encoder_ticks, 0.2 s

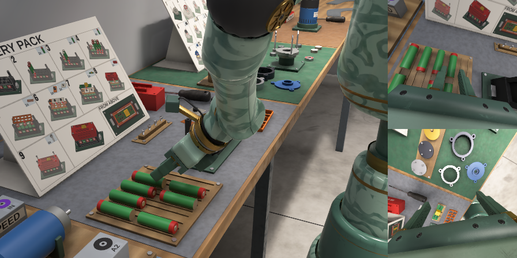R joints 99 43 -117 98 -111 79 -104, 464 -241 204, 0 0 -100, -71 -71 0, 110. L joints 46 69 -107 111 -6 -59 134, 366 376 41, 70 10 -71, 14 -99 0, 29. Torso joints 459. Base. Camera -82 947 467, 50 -76 -42, -84 -55 0
3171,2539,718,3161,785,2947,865,110,2577,2831,826,3309,1985,1373,3568,29,459,0,0,2048

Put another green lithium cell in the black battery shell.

3171,2540,718,3161,785,2947,865,110,2556,2808,829,3272,1955,1380,3589,29,459,0,0,2048
